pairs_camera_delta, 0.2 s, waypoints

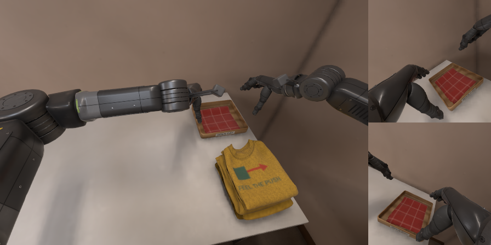R 245 -88 590, -33 51 79, -17 -86 48, 96, tips 15 -12 123, 21 104 125, 4 106 125, -12 106 121, -28 101 104. L 57 -59 576, 31 48 82, -6 87 -49, 96, tips 15 12 123, 21 -106 124, 4 -107 126, -12 -106 121, -28 -104 102. Base. Head 0 42. Camera 1346, 0 -69 -72

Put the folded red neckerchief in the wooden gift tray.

R: position x=+0 y=-7 z=-19 rotation rx=-1.5 ry=+1.7 rz=-0.4 thumb thumb_x=+0 thumb_y=+0 thumb_z=+0 index index_x=+0 index_y=+2 index_z=-1 middle middle_x=+0 middle_y=-1 middle_z=+0 ring ring_x=+0 ring_y=+0 ring_z=+0 little little_x=-1 little_y=+3 little_z=-2 | L: position x=-23 y=-4 z=-17 rotation rx=-1.5 ry=-0.4 rz=+1.0 thumb thumb_x=+0 thumb_y=+0 thumb_z=+1 index index_x=+0 index_y=+0 index_z=+0 middle middle_x=+0 middle_y=+0 middle_z=+0 ring ring_x=+0 ring_y=+0 ring_z=+0 little little_x=+0 little_y=+0 little_z=+0 | base forward=+0 left=+0 turn_left=+0.0 | head pan=-0.2 tilt=+0.0
